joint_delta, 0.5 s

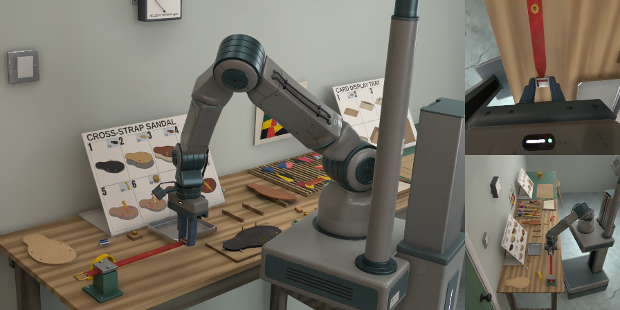R joints -59 46 -46 126 64 36 69, 434 139 69, 0 1 -100, 97 -25 0, 27. Torso joints 553. Base. Camera -523 1420 837, 51 -80 -32, -83 -55 4

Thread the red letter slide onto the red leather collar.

R467514497465481519564473 B500500500
